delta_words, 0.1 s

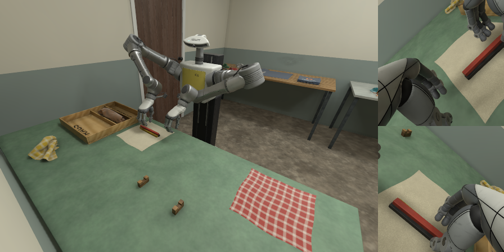R -250 526 960, 0 100 1, -52 1 -86, 30, tips 15 28 134, 25 74 135, 7 74 136, -12 75 131. L -82 520 881, 1 100 1, 75 -1 66, 35, tips 14 -25 134, 24 -76 136, 6 -77 135, -12 -77 131. Base. Camera 1410, 1 50 87, 100 -3 0

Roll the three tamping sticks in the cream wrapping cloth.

R left 10 up 2 away 29 ccw 1 open 3t500498500i500502500m500502500r500502500 L left 12 down 4 away 16 ccw 2 close 1t500501500i500500500m500500500r500500500 B500500500
